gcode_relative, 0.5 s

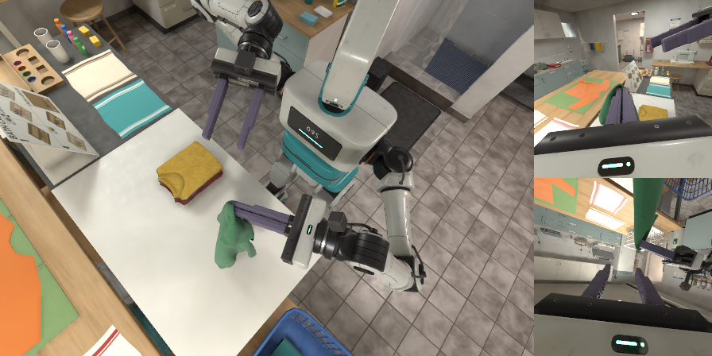R 454 -35 556, 84 44 -31, -47 88 0, 57. L 514 64 464, 38 -90 -20, -91 -41 9, 2. Base. Camera 624 208 980, -35 -27 -90, -70 71 7

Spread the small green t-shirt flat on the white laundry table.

T1 G91 G1 X-7.2 Y-15.6 Z-12.8 A-0.1 B0.2 C-4.4 S57.3
T2 G91 G1 X8.4 Y14.0 Z-1.1 A6.7 B3.8 C18.3 S2.9
